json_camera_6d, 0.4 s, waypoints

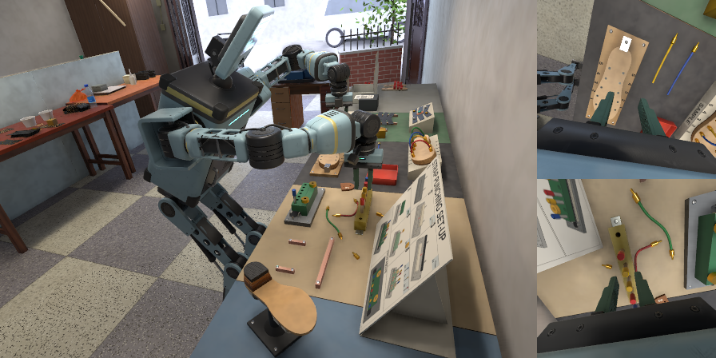R 305 20 1038, 13 87 48, -92 -7 38, 28. L 315 -255 1424, 13 87 48, 96 1 -27, 43. Base. Camera 1443, -12 -87 -47
{"right": {"position": [0.305, 0.020, 1.038], "rotation": [-0.361, 0.490, -0.793, -0.924, -0.070, 0.377], "gripper": 0.028}, "left": {"position": [0.315, -0.255, 1.424], "rotation": [0.238, -0.494, 0.836, 0.963, 0.008, -0.270], "gripper": 0.043}, "base": [0.000, 0.000, 0.000]}

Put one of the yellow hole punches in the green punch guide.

{"right": {"position": [0.311, 0.054, 1.055], "rotation": [-0.362, 0.490, -0.793, -0.923, -0.068, 0.379], "gripper": 0.028}, "left": {"position": [0.315, -0.255, 1.424], "rotation": [0.240, -0.493, 0.836, 0.962, 0.007, -0.272], "gripper": 0.043}, "base": [0.000, 0.000, 0.000]}
